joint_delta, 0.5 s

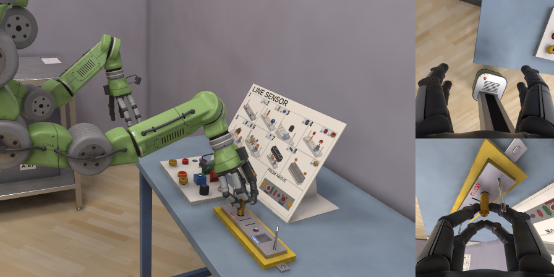R joints -10 4 58 47 116 111 107, 635 -218 72, 33 -41 -85, 75 66 -3, 11, tips 18 -14 146, 18 13 146, -18 4 145, -18 -6 145. L joints 31 -37 84 76 125 156 -164, 406 338 106, 19 -10 -98, 28 -95 15, 126, tips 18 74 147, 18 -74 147, -18 -74 147, -18 74 147. Torso joints 734. Base. Camera 231 -1022 598, 31 87 -38, 95 -31 6

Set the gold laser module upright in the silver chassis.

R498499479505509475522489t500523488i500466480m500470478r500531480 B500500500
